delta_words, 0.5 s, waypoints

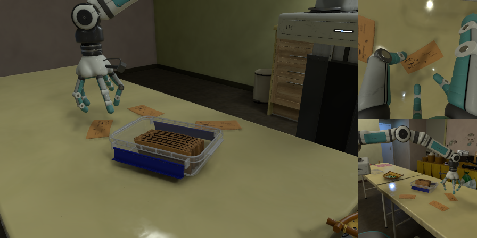R -252 275 812, 1 100 0, -98 1 -21, 81, tips 0 -49 147, 112 -37 129, 28 39 147, -29 39 147, -113 -37 129. Camera 357, -1 38 92, 100 3 0

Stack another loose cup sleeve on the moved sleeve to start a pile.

R left 12 down 52 near 12 cw 6 tipleft 1 open 1t500500499i500500500m500500500r500500500l500501500
